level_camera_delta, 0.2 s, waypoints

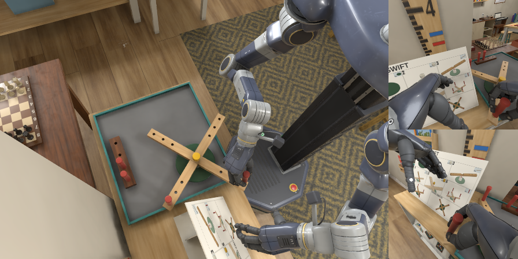R 200 858 189, 33 87 -37, -75 0 -66, 10, tips 16 33 124, 23 57 125, 7 58 126, -10 43 56, -22 42 51. L 209 776 60, -19 88 43, 91 0 41, 96, tips 15 12 123, 21 -106 124, 4 -106 125, -13 -107 122, -28 -104 102. Base. Camera 985, 4 92 39, 100 -4 0

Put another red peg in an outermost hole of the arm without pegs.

R500501501500500500490t500516494i499495498m499488494r500500500l500500500 L500500500 B500500500
